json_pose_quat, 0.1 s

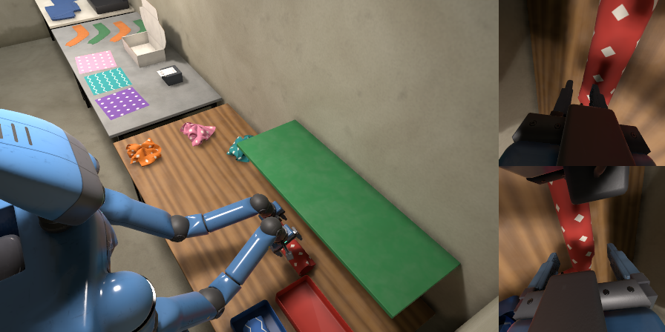R 685 -52 127, 46 0 -89, 89 0 46, 92. L 734 78 100, 51 0 -86, -86 0 -51, 34. Base. Camera 135 -597 1348, 38 59 -72, 85 -52 2
{"right": {"position": [0.685, -0.052, 0.127], "rotation": [0.165, 0.688, 0.687, 0.167], "gripper": 0.092}, "left": {"position": [0.734, 0.078, 0.100], "rotation": [0.187, -0.683, 0.681, -0.189], "gripper": 0.034}, "base": [0.000, 0.000, 0.000]}

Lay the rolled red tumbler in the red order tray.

{"right": {"position": [0.687, -0.051, 0.128], "rotation": [0.168, 0.687, 0.686, 0.171]}, "left": {"position": [0.748, 0.079, 0.099], "rotation": [0.186, -0.683, 0.681, -0.189]}}
